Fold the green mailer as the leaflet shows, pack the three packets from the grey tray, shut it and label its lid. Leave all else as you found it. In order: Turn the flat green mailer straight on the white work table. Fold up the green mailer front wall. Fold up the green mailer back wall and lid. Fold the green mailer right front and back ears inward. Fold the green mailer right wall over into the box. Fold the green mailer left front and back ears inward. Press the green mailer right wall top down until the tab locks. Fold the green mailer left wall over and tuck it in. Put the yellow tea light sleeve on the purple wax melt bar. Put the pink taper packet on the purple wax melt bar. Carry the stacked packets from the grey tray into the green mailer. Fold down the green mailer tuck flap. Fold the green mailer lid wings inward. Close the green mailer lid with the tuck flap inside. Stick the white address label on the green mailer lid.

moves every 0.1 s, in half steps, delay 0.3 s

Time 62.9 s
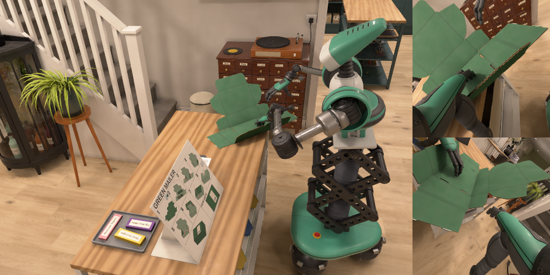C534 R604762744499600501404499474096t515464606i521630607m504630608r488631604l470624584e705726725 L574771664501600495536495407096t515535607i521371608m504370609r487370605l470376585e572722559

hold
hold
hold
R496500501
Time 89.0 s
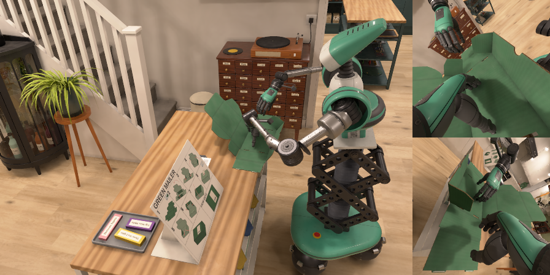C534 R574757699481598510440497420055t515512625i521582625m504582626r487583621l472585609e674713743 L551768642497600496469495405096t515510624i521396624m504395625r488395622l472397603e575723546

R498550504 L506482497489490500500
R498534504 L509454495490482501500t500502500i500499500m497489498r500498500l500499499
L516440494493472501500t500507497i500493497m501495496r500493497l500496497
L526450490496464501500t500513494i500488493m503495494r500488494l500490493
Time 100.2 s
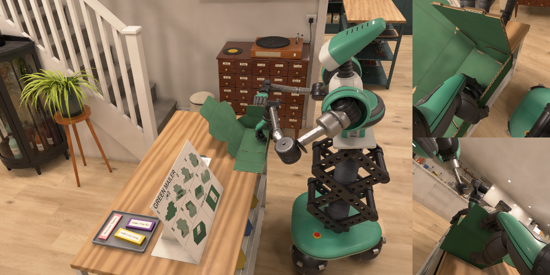C534 R566749682479572434479431431061t515509625i521584625m504587625r487586621l472588609e659742724 L569767643533593482574463444031t515474623i520428624m504428624r487430621l472428609e575725552

R492514474509500497500 Lt500506500i501490501m500491501r500495500l500496500
Ri500505500m500500501 Li501488500m500489500r500495500
Rm500499500 Li501487500m500489501
Ri500501500m501498500 Li501487500m500490501r500498500
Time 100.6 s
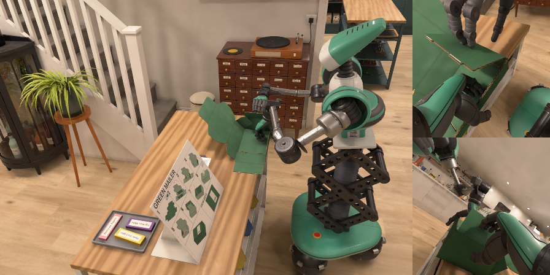C534 R563749675479570432479429433063t515508625i521584625m504588625r487586621l472588609e657744721 L569766643533593482574463444044t515484625i521426625m504425625r487422622l472420610e575724552

R499500501500500500500i500498500 L499500501500500500500i501488500r500499500
Li501488500m501491501
Li501489500
Rm500498501
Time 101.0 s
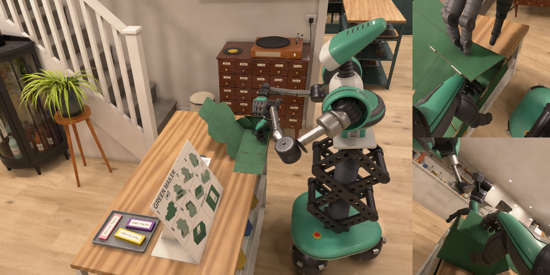C534 R563750673479572434479431431066t515508625i521589625m503588625r487587621l473589609e656744722 L570766643533593482574463444054t515489624i521421625m504419624r487417622l472415610e575724552

Ri500498500 Li500493499m500495501
R499504499501500499500i500499500 L497508500m500496501
R499508493507500496500m500498500 L496514498499500496500m500497501
R499510490513500496500 L497518497i500496500m500497501
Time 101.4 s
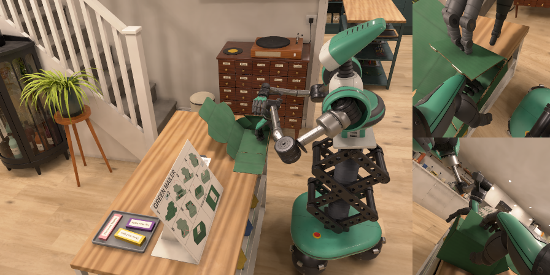C534 R563750673479572434479431431065t515507625i521587625m504587625r487587621l473589609e656744722 L570765643532593483574464444060t515489624i521415626m504414625r487416622l472415610e574724552

R500508492510500496500 L497518497
R499508496506500497500m501498500 Li500495501
R499506499
Lm499494502
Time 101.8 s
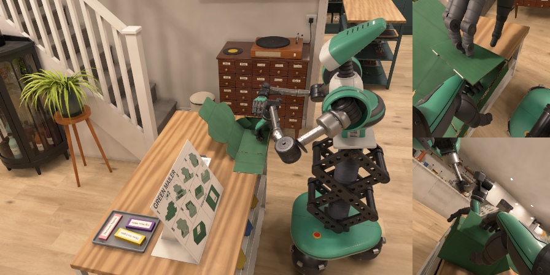C534 R563750673480575437478434429064t515507625i521586625m504587625r487587621l473589609e656743722 L569765643533593483574464443059t515490624i521416625m504417625r487416622l472415610e574724552

Rm501497500
R494500497493498501500 L502518493502500493500
R489496494481496504500t500499500i500501500m500498500l500501500 L502518490509500492500
R483492491471494507500 L500520489516500491500m500493502
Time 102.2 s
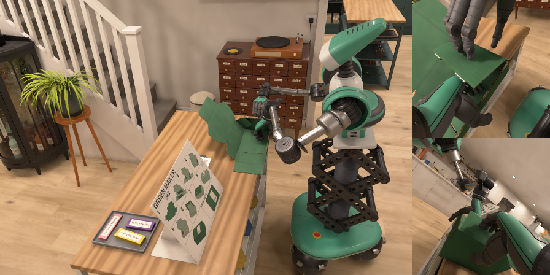C534 R563751672480576438477435427064t515507625i521586625m504587625r487587621l473589609e656743723 L569766644532593484574465443057t515490624i521418625m504418625r487416622l472415610e575724552

R482488489470494509500 L499520487517500489500
R485494490486496505500m500502501 L500520489513498491500
R489504488511498498500 Li500496500m499492502
R492512486529498493500m500502501 L503520494499500493500i500498500m499491502
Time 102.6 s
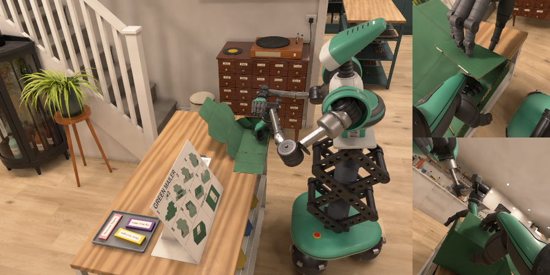C534 R561749671480566428482425437064t515507625i521587625m504584625r487587621l473590609e654746719 L569766643534594493573469440057t515490624i521416626m504419625r487417621l472415610e576725548

R494514484534500490500m500502500 Li500499500
R495512488526500492500m500503500 Li500501500m499490502
R497508494 Lt499499500r500498501
Li500502500m499489502r500498502
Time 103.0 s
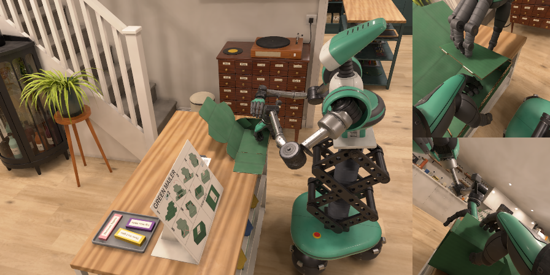C534 R560750669482572433482430431065t515506625i521587625m504586626r487587621l473590609e651745718 L568766643535594497573471438059t515490624i521413626m504419625r488418621l472415610e578726544

R499504499501500499500m499501501 Li500503500r500497502
Li500503500m499488502
hold
R496504498 L503520494497500491500m499488502
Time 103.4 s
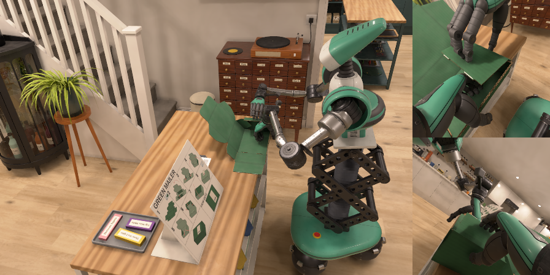C534 R560751668483577439480436425066t515506625i521587625m504588625r487587621l473590609e650744720 L568766643535594497573471438058t515489624i521414626m504419625r488418621l472415610e578726544

L500518494495498483500i500501500r499497502
L500516494495498480500t499503500i500497500m499484502r499493501l500496500
Rm500501500 L506518495497494491500t499504500m499483501r499492501
L513518493501490507500
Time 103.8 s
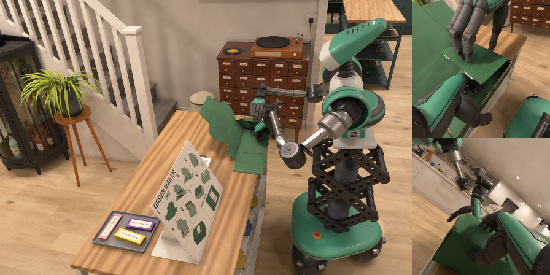C534 R560751668484577439480437425066t515506625i521587625m504588625r487587621l473590609e650743721 L569765643535594497573471438057t515489624i521417626m504418625r488417621l472415610e578726544

L517518492504488516500t499506500i500496500m499479500r499489501l500497499
L517518492505486517500t500503500i500497500l500498499
Rm501499500 L514516492505486517500t501506500i500494500m499478498r499488500l500495498
L512504489504488516500m499479498r499490499
